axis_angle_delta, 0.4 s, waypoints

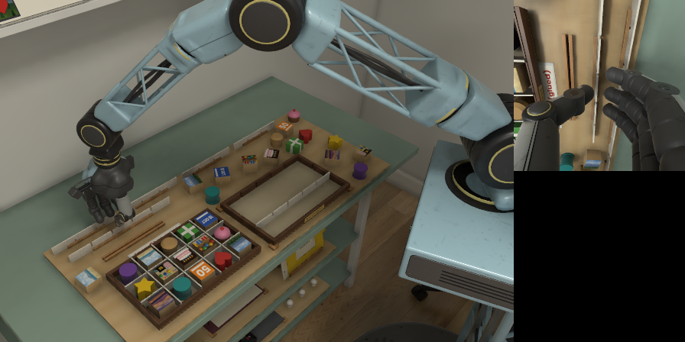R 847 181 80, 10 -3 -99, 93 -34 10, 14, tips 0 -20 175, 30 17 178, 0 17 178, -30 17 178. Base. Camera 170 917 987, 30 -72 -63, -92 -40 2

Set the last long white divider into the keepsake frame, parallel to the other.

position: -0.1 -0.3 -4.0; rotation: -0.20 0.31 -0.93 0.5; gripper: 1.4; thumb: 0.0 0.0 0.0; index: 0.0 0.0 0.0; middle: 0.0 0.0 0.0; ring: 0.0 0.0 0.0
base: 0.0 0.0 0.0
